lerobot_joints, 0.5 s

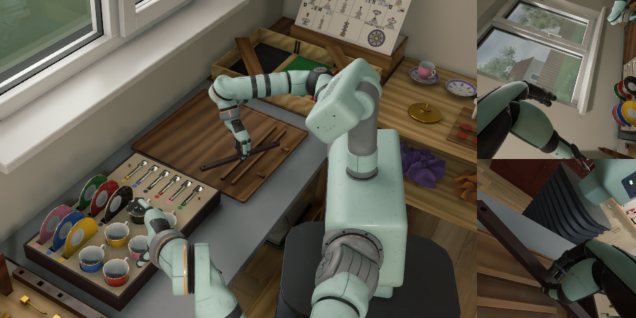R joints 26 81 -22 96 157 -122 -70, 363 -409 84, -1 0 -100, -63 77 0, 12, tips 13 29 104, 18 53 105, 4 53 105. L joints 33 85 22 109 137 -72 -16, 471 309 451, 59 -26 -77, -30 81 -50, 81, tips 13 10 103, 18 -89 104, 3 -90 105. Torso joints 195. Camera 241 1026 1259, 7 -77 -64, -99 -15 7
{"right_j1.pos": 26.0, "right_j2.pos": 81.3, "right_j3.pos": -21.8, "right_j4.pos": 95.6, "right_j5.pos": 157.1, "right_j6.pos": -122.0, "right_j7.pos": -70.0, "right_grip.pos": 15, "right_thumb_x.pos": 13.2, "right_thumb_y.pos": 28.7, "right_thumb_z.pos": 104.3, "right_index_x.pos": 18.0, "right_index_y.pos": 53.1, "right_index_z.pos": 104.9, "right_middle_x.pos": 3.5, "right_middle_y.pos": 53.1, "right_middle_z.pos": 105.5, "left_j1.pos": 33.3, "left_j2.pos": 85.3, "left_j3.pos": 22.4, "left_j4.pos": 108.6, "left_j5.pos": 137.3, "left_j6.pos": -72.4, "left_j7.pos": -15.9, "left_grip.pos": 100, "left_thumb_x.pos": 12.7, "left_thumb_y.pos": 10.4, "left_thumb_z.pos": 103.3, "left_index_x.pos": 17.8, "left_index_y.pos": -89.1, "left_index_z.pos": 104.2, "left_middle_x.pos": 3.4, "left_middle_y.pos": -89.6, "left_middle_z.pos": 105.2, "t1.pos": 195.0}

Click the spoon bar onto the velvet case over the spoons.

{"right_j1.pos": 38.6, "right_j2.pos": 70.3, "right_j3.pos": -23.5, "right_j4.pos": 90.0, "right_j5.pos": 141.6, "right_j6.pos": -101.7, "right_j7.pos": -45.1, "right_grip.pos": 0, "right_thumb_x.pos": 13.8, "right_thumb_y.pos": 38.2, "right_thumb_z.pos": 101.1, "right_index_x.pos": 17.7, "right_index_y.pos": 48.2, "right_index_z.pos": 103.4, "right_middle_x.pos": 4.0, "right_middle_y.pos": 49.7, "right_middle_z.pos": 103.7, "left_j1.pos": 33.3, "left_j2.pos": 85.3, "left_j3.pos": 22.6, "left_j4.pos": 108.6, "left_j5.pos": 137.5, "left_j6.pos": -72.5, "left_j7.pos": -15.8, "left_grip.pos": 100, "left_thumb_x.pos": 12.7, "left_thumb_y.pos": 10.3, "left_thumb_z.pos": 103.3, "left_index_x.pos": 17.8, "left_index_y.pos": -89.0, "left_index_z.pos": 104.3, "left_middle_x.pos": 3.4, "left_middle_y.pos": -89.5, "left_middle_z.pos": 105.3, "t1.pos": 194.4}
